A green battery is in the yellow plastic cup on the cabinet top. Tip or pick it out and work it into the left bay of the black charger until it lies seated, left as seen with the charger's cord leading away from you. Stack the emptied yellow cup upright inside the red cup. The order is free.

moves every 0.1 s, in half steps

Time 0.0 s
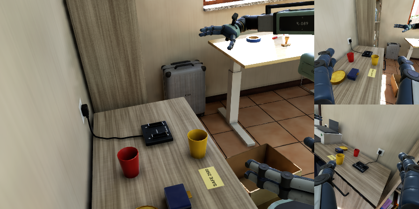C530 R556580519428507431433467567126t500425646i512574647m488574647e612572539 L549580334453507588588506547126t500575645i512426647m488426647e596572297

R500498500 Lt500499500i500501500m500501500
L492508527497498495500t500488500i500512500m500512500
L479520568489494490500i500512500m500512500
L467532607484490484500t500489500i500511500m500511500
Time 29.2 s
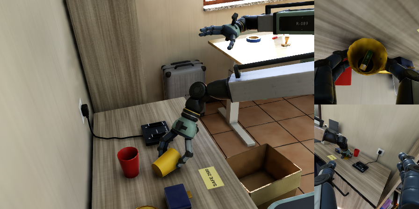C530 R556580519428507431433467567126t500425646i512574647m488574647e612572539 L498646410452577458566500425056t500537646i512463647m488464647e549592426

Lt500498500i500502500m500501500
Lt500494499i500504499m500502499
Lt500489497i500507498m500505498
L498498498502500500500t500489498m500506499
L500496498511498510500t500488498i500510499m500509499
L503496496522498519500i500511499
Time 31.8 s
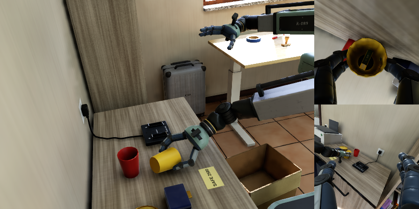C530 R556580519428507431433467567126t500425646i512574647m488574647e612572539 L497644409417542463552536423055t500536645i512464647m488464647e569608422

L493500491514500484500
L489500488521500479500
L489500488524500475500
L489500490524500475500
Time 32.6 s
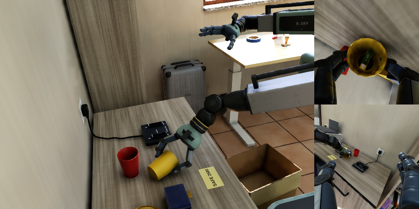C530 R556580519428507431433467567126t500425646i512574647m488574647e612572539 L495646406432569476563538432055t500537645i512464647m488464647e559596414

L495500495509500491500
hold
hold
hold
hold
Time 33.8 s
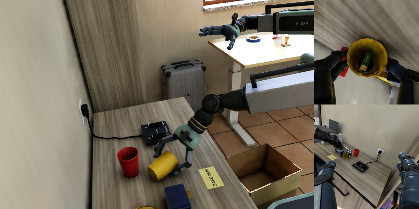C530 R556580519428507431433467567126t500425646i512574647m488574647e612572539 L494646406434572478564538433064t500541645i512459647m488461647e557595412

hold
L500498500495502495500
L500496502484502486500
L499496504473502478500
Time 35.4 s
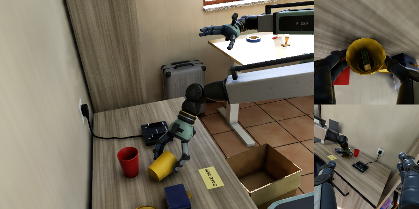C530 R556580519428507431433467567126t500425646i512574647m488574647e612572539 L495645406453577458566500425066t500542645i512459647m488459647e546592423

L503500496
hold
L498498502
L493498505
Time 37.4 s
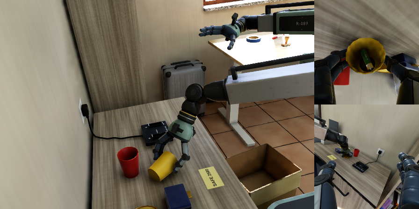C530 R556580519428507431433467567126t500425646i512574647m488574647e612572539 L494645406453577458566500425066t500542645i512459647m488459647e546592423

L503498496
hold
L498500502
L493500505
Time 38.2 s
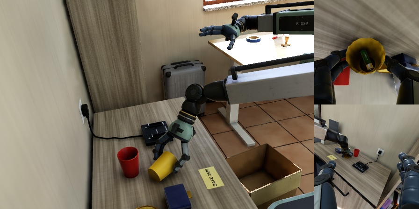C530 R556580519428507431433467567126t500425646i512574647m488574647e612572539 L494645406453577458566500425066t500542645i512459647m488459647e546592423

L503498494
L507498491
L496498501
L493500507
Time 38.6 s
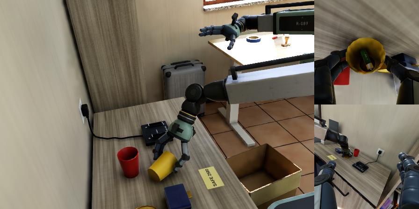C530 R556580519428507431433467567126t500425646i512574647m488574647e612572539 L494645406453577458566500425066t500542645i512459647m488459647e546592423

L503500494
hold
L498498502
L493498507
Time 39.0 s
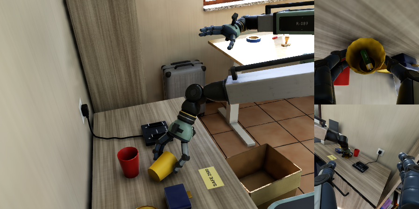C530 R556580519428507431433467567126t500425646i512574647m488574647e612572539 L494645406453577458566500425066t500542645i512459647m488459647e546592423

L503498496
hold
L496498501
L493498505
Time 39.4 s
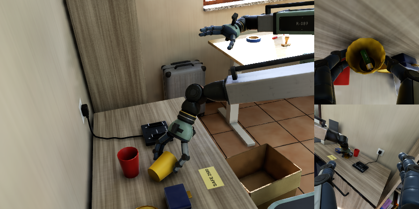C530 R556580519428507431433467567126t500425646i512574647m488574647e612572539 L494645406453577458566500425066t500542645i512459647m488459647e546592423

L503498494
L507498491
L496500501
L493500507
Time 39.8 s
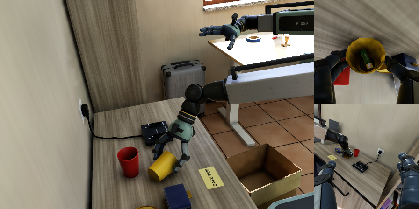C530 R556580519428507431433467567126t500425646i512574647m488574647e612572539 L494645406453577458566500425066t500542645i512459647m488459647e546592423

L503500494
L507498491
L498498502
hold
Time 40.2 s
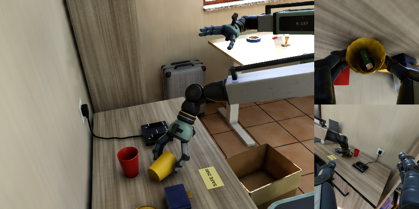C530 R556580519428507431433467567126t500425646i512574647m488574647e612572539 L494645406453577458566500425066t500542645i512459647m488459647e546592423

L503498494
L507498491
L496498501
L493498507
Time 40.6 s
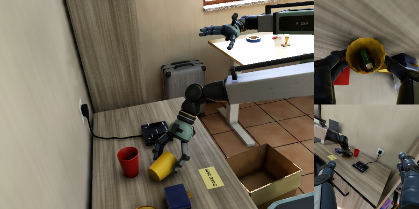C530 R556580519428507431433467567126t500425646i512574647m488574647e612572539 L494645406453577458566500425066t500542645i512459647m488459647e546592423

L503500494
hold
L498500502
L493498507
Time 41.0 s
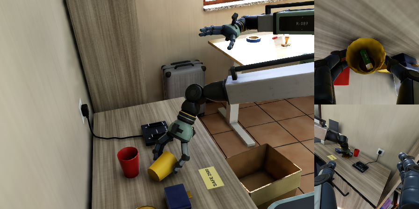C530 R556580519428507431433467567126t500425646i512574647m488574647e612572539 L494645406453577458566500425066t500542645i512459647m488459647e546592423

L503498496
hold
L496498501
hold
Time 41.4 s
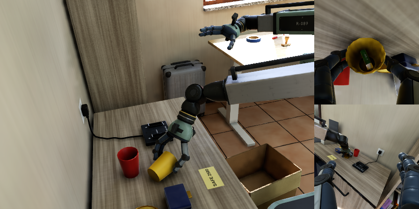C530 R556580519428507431433467567126t500425646i512574647m488574647e612572539 L494645406453577458566500425066t500542645i512459647m488459647e546592423

L500498498
L508498489
L505498493
hold
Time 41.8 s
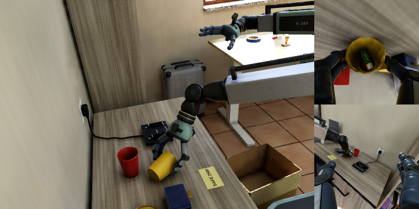C530 R556580519428507431433467567126t500425646i512574647m488574647e612572539 L494645406453577458566500425066t500542645i512459647m488459647e546592423

L496500501
hold
hold
hold
Lt500494500i500506500m500506500
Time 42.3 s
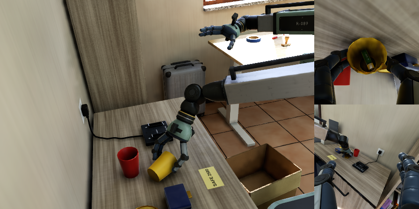C530 R556580519428507431433467567126t500425646i512574647m488574647e612572539 L494645406453577458566500425066t500542645i512459647m488459647e545592423

Lt500488500i500512500m500512500
Lt500488500i500512500m500512500
Lt500499500i500501500m500500499
Lt500494499i500504499m500501499
Lt500490498i500507499m500504499
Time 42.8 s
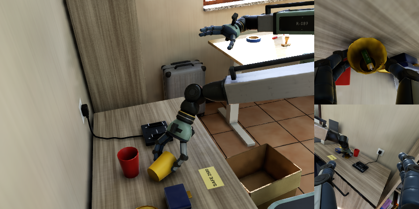C530 R556580519428507431433467567126t500425646i512574647m488574647e612572539 L494645406453577458566500425058t500538646i512462647m488465646e545592423

L502498500500500502500t500489498i500508499
L504498503493500509500t500488498i500511498m500508499
L507496505486500516500m500509499
L509496507479500523500
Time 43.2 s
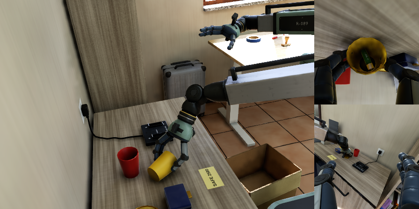C530 R556580519428507431433467567126t500425646i512574647m488574647e612572539 L494645406450574455567500425056t500537645i512463647m488465646e547594425

L511496510476500525500t500488498m500508499
L511496510476500527500
L509498507476500527500
L502498500479500523500
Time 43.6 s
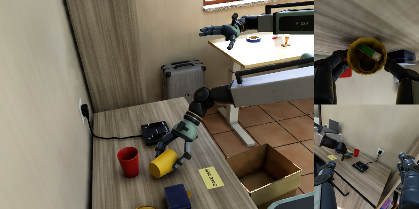C530 R556580519428507431433467567126t500425646i512574647m488574647e612572539 L495645408440560447567500425055t500537645i512463646m488465647e553600430

L493500493483500518500
L486500488488500514500
L484500484490500513500
L488500486493500509500
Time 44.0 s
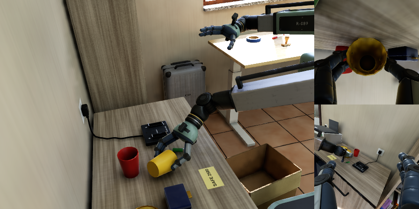C530 R556580519428507431433467567126t500425646i512574647m488574647e612572539 L494644407435550442567500426055t500537645i512463646m488465647e555605431

hold
hold
hold
hold
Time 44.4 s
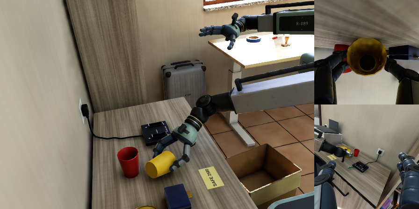C530 R556580519428507431433467567126t500425646i512574647m488574647e612572539 L493644406434547441567500425055t500537645i512463646m488465647e554607431

hold
hold
hold
hold
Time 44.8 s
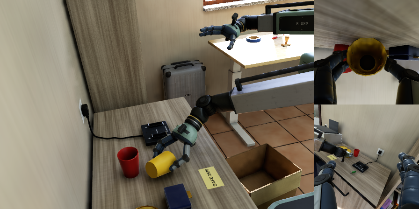C530 R556580519428507431433467567126t500425646i512574647m488574647e612572539 L493644406434547441567500425055t500537645i512463646m488465647e554607431

hold
hold
hold
hold
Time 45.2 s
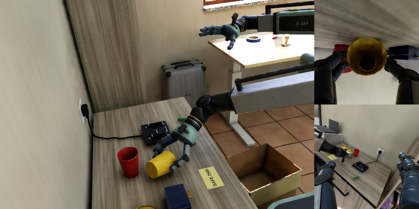C530 R556580519428507431433467567126t500425646i512574647m488574647e612572539 L493644406434547441567500425055t500537645i512463646m488465647e554607431

hold
hold
hold
hold
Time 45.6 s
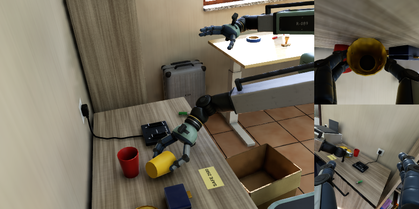C530 R556580519428507431433467567126t500425646i512574647m488574647e612572539 L493644406434547441567500425055t500537645i512463646m488465647e554607431

hold
hold
hold
hold
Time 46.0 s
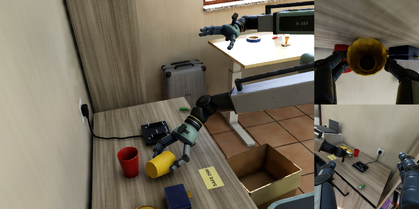C530 R556580519428507431433467567126t500425646i512574647m488574647e612572539 L493644406434547441567500425055t500537645i512463646m488465647e554607431

hold
hold
hold
hold
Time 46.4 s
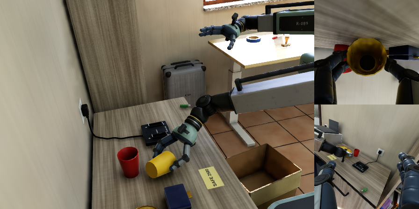C530 R556580519428507431433467567126t500425646i512574647m488574647e612572539 L493644406434547441567500425055t500537645i512463646m488465647e554607431

hold
hold
hold
hold
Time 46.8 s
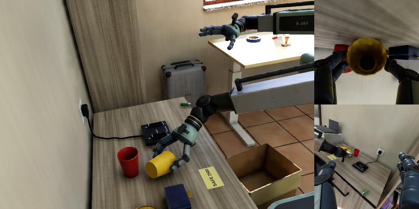C530 R556580519428507431433467567126t500425646i512574647m488574647e612572539 L493644406434547441567500425055t500537645i512463646m488465647e554607431

hold
hold
hold
hold
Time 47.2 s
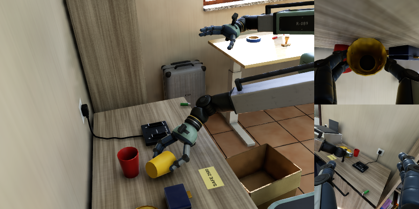C530 R556580519428507431433467567126t500425646i512574647m488574647e612572539 L493644406434547441567500425055t500537645i512463646m488465647e554607431

L500476498502500502500
L500450498507498505500
L500430498526492516500
L501424496547484529500
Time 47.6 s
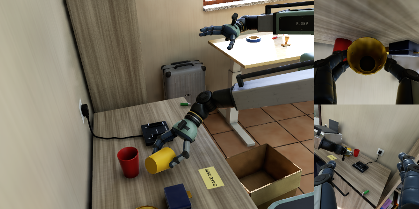C530 R556580519428507431433467567126t500425646i512574647m488574647e612572539 L493639406434548442568505426055t500537645i512463646m488465647e555601430

L501422496564478537500
L501422496571474540500
L501422496575472539500
L501422496578472537500
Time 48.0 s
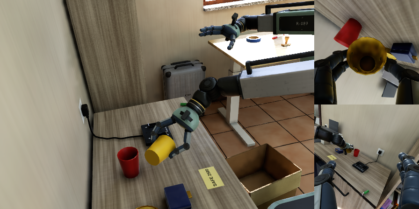C530 R556580519428507431433467567126t500425646i512574647m488574647e612572539 L493627406430554452571544445055t500537645i512463646m488465647e558588425

L497426495578470535500
L492430497579470531500
L484438496579468529500
L476448497581468527500
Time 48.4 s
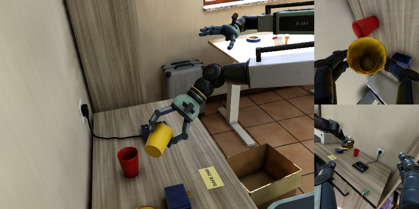C530 R556580519428507431433467567126t500425646i512574647m488574647e612572539 L492617406428559463568570477055t500537645i512463646m488465647e559576418

L468458498582466523500
L458466498582464519500
L448478499580464517500
L437486500581464515500
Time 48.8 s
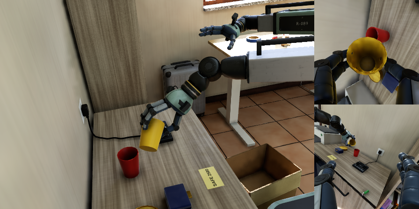C530 R556580519428507431433467567126t500425646i512574647m488574647e612572539 L486610406426563479557577530055t500537645i512463646m488465647e555569411

L432494499581462511500
L430496498582462507500
L427498500582462505500
L427498500580462503500
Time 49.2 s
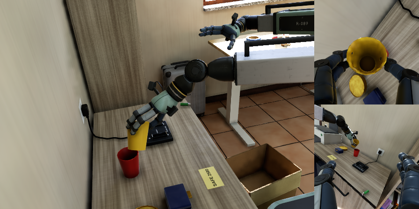C530 R556580519428507431433467567126t500425646i512574647m488574647e612572539 L475610407426567492543556571055t500537645i512463646m488465647e544567405

L427500500581462501500
L427500500579462501500
L436500499576466508500
L446500499567472515500
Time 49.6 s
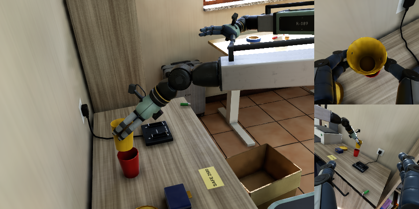C530 R556580519428507431433467567126t500425646i512574647m488574647e612572539 L464610407426567505527523593055t500537645i512463646m488465647e533567399

L464500497546482516500
R500498498
hold
hold
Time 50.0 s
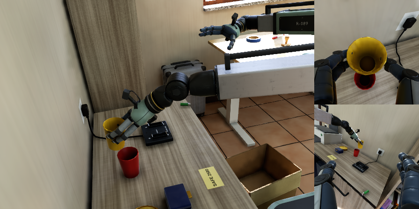C530 R556580519428507431433467567126t500425646i512574647m488574647e612572539 L458610408421559513516500599055t500537645i512463646m488465647e531571396

hold
hold
L512506498497500494500
L525512493492500485500
L535516493489500480500
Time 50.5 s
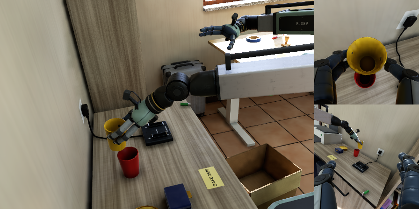C530 R556580519428507431433467567126t500425646i512574647m488574647e612572539 L460611407422562512516501599055t500537645i512463646m488465647e532571396

L538520491487500478500
L529526492
L517530494
L506536497
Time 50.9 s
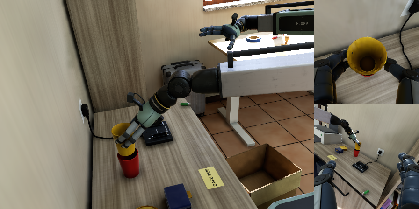C530 R556580519428507431433467567126t500425646i512574647m488574647e612572539 L465614406428569508516505599055t500537645i512463646m488465647e533571397

L502540498
L500546498
L500546498t500491498i500508499m500506499
L500536498t500497500i500503500m500502500
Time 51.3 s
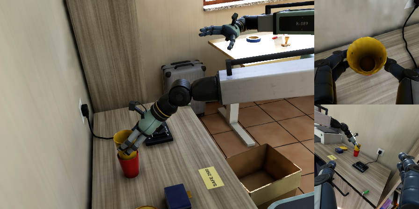C530 R556580519428507431433467567126t500425646i512574647m488574647e612572539 L465622406428569508516505598056t500537645i512463646m488465647e533577397

Lt500501500i500499500m500499500
Lt500503500i500497500m500497500
Lt500505500i500495500m500495500
Lt500510500i500489500m500488500
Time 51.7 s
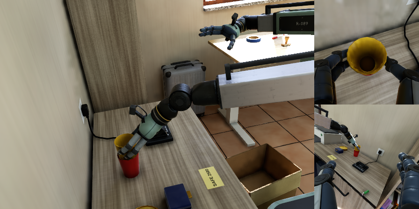C530 R556580519428507431433467567126t500425646i512574647m488574647e612572539 L465625406428569508516505598061t500540646i512460646m488463647e533579397

Lt500508500i500493500m500490500
hold
Lt500501500m500498500
hold
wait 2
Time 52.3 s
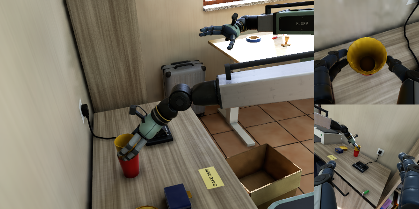C530 R556580519428507431433467567126t500425646i512574647m488574647e612572539 L465625406428569508516505598077t500548646i512454647m488453647e533579397

R487514494520498503500t500511500i500488500m500488500 L500452498t500504500i500497500m500497500
R475530493542496504500t500512500 L500408498t500506500i500494500m500494500
R463542489558492506500t500511499i500489499m500489499 L504382499t500506500i500494500m500494500
R459548488564490505500t500508499i500490499m500490499 L510384497
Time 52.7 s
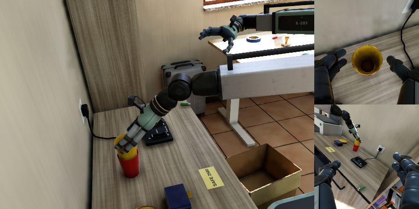C530 R554584519428515432433459562110t500435646i512563647m488563647e609570538 L465617406428569508516505598085t500552646i512450647m488450647e533570397

R457550490564486505500t500506500i500489500m500489500 L523396495
R457550488564484505500t500506500i500488500m500488500 L531408494
R457550488564480505500t500506500i500488500m500488500 L527436494
R457548488564478503500t500507500i500488500m500488500 L517464496
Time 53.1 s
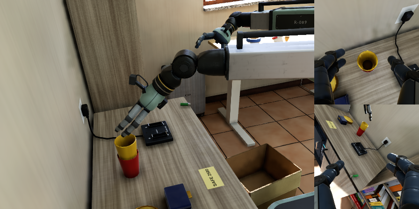C530 R547592517433536435430439538090t500443646i512550647m488550647e601567536 L468601405428569508516505598089t500554646i512448647m488447647e537557396

R457548488562476502500t500508500i500488500m500488500
R457550488561474500500t500509500i500488500m500488500
R457550488561472500500t500509500i500488500m500488500
R457550488559470500500t500509500i500488500m500488500
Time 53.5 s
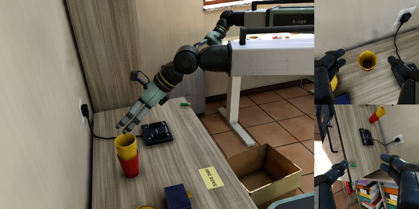C530 R539602516442559444428431501064t500454646i512535647m488535647e591564531 L470598405428569508516505598089t500554646i512448647m488447647e538556396

R455550488557466498500t500509500i500488500m500488500
R455550488557464496500t500511500i500495500m500495500
R456550486555462495500t500512500i500495500m500495500
R456550486553460493500t500512500i500498500m500498500
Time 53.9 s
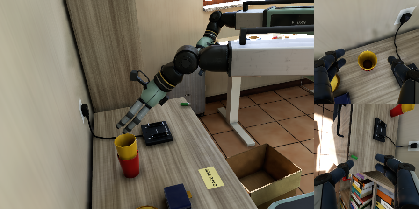C530 R533610514452574453429436471044t500464646i512525647m488525647e580563525 L470598405428569508516505598089t500554646i512448647m488447647e538556396

R456550486550458491500t500502499i500497499m500497499
R455552488550456491500t500511496i500490497m500490497
R457552486548454488500t500504499i500497499m500497499
R461554487546454486500t500513497i500492498m500492498
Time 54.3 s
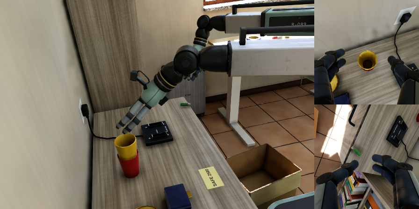C530 R526620513467589468439454435025t500476643i512518645m488518645e566564518 L470598405428569508516505598089t500554646i512448647m488447647e538556396

R463554487543452484500t500500502i500505502m500505502
R467556489541452483500
R475558491539450481500
R483560492537450479500
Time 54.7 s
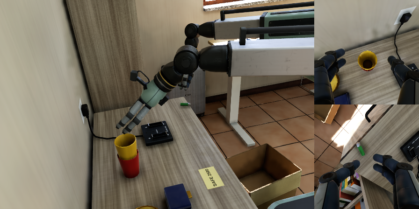C530 R521629512481596481454474415027t500477645i512521646m488521646e553568510 L470598405428569508516505598089t500554646i512448647m488447647e538556396

R489564492535450477500
R493562495532452476500
R496544497523464481500
R498524498
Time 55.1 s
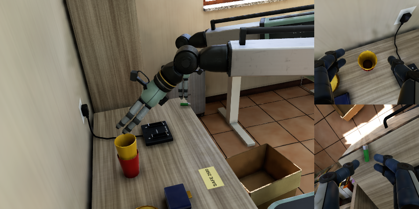C530 R519639511497600496477495403029t500476645i512523647m488523647e544575503 L470598405428569508516505598089t500554646i512448647m488447647e538556396

hold
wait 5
R502496498
hold
hold
